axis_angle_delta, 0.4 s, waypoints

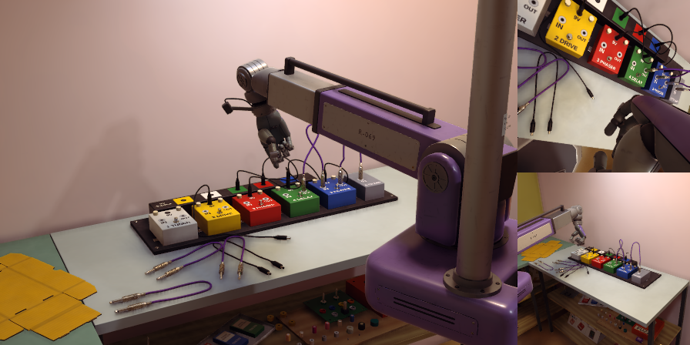R 590 -126 235, -63 31 -71, 40 -65 -64, 9, tips 17 28 104, 18 68 105, 7 37 87, -8 31 78, -19 33 71. Base. Camera -421 1116 797, 62 -71 -34, -76 -65 -2

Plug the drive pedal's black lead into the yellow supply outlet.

position: -0.4 0.2 0.3; rotation: -0.41 -0.91 -0.01 0.2; gripper: 0.9; thumb: 0.0 0.0 0.0; index: 0.0 0.0 0.0; middle: 0.0 0.0 0.0; ring: 0.0 0.0 -0.1; little: 0.0 0.0 0.0
base: 1.4 -0.6 0.0
